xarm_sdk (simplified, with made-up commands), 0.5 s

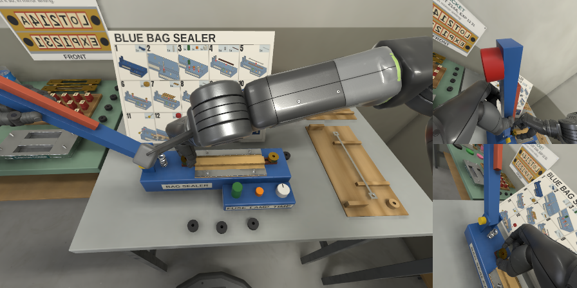R 425 46 89, -1 0 -100, 84 55 0, 12, tips 15 28 125, 15 66 126, 6 44 66, -10 42 59, -21 40 53. L 432 269 243, -3 -99 -17, -100 3 0, 16, tips 15 -25 124, 15 -66 126, 6 -45 62, -10 -43 55, -22 -41 51. Base. Head -4 40. Camera 166 -4 447, 64 -6 -77, -7 -100 1
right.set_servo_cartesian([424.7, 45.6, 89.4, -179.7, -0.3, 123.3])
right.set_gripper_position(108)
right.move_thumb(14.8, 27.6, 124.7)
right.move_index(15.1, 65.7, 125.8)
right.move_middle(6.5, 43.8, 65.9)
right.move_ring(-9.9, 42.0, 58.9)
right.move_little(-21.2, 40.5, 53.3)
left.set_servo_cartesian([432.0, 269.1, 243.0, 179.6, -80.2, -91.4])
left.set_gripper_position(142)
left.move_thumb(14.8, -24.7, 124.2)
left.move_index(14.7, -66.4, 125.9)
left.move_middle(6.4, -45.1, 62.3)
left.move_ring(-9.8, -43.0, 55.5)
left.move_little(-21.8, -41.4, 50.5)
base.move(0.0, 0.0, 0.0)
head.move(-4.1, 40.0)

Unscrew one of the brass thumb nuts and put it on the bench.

right.set_servo_cartesian([425.7, 45.6, 89.0, -179.6, -0.1, 55.7])
right.set_gripper_position(163)
right.move_thumb(14.8, 23.2, 124.7)
right.move_index(15.1, 70.0, 125.8)
right.move_middle(6.5, 43.8, 68.9)
right.move_ring(-9.9, 42.4, 62.4)
right.move_little(-21.3, 39.3, 58.2)
left.set_servo_cartesian([432.1, 269.7, 242.9, 179.2, -80.2, -91.0])
left.set_gripper_position(10)
left.move_thumb(17.2, -39.7, 121.0)
left.move_index(16.8, -50.8, 121.6)
left.move_middle(6.4, -45.2, 62.3)
left.move_ring(-9.9, -43.2, 55.1)
left.move_little(-21.4, -41.4, 50.6)
base.move(0.1, -0.1, 0.0)
